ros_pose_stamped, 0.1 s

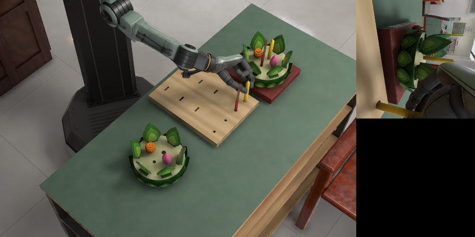R 529 442 104, 65 50 -57, -61 79 0, 7, tips 20 41 148, 31 67 150, 9 67 150, -13 48 75. Base. Camera 1549 -83 1480, -56 15 -81, 27 96 -1
pose: {position: {x: 0.5292, y: 0.4421, z: 0.1037}, orientation: {x: -0.284, y: 0.840, z: 0.149, w: 0.437}}
gripper: {position: 0.0071}
thumb: {thumb_x: 0.0197, thumb_y: 0.0408, thumb_z: 0.1484}
index: {index_x: 0.0309, index_y: 0.0672, index_z: 0.1503}
middle: {middle_x: 0.0087, middle_y: 0.0667, middle_z: 0.1499}
ring: {ring_x: -0.0135, ring_y: 0.0483, ring_z: 0.0749}
base: {forward: 0.0000, left: 0.0000, turn_left: 0.000}

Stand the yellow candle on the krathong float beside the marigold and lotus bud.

pose: {position: {x: 0.5294, y: 0.4423, z: 0.1202}, orientation: {x: -0.284, y: 0.840, z: 0.150, w: 0.437}}
gripper: {position: 0.0000}
thumb: {thumb_x: 0.0215, thumb_y: 0.0565, thumb_z: 0.1432}
index: {index_x: 0.0289, index_y: 0.0571, index_z: 0.1473}
middle: {middle_x: 0.0077, middle_y: 0.0591, middle_z: 0.1467}
ring: {ring_x: -0.0135, ring_y: 0.0488, ring_z: 0.0719}
